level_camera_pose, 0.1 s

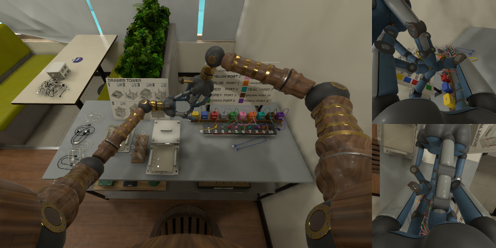R 40 603 579, -28 96 -2, 52 17 84, 5, tips 0 -11 179, 16 0 179, 1 14 179, -13 0 179. L 47 630 580, 100 0 0, 0 0 -100, 0, tips 0 8 161, 116 0 177, -1 -8 161, -116 0 177. Base. Head 0 54. Camera 886, 0 81 58, 100 0 0
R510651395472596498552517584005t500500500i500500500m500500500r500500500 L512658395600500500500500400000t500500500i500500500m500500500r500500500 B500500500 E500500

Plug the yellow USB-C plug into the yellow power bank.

R510651395472596498552517584000t500507497i491500496m499489494r511500494 Lt500497499m500505497r499500499
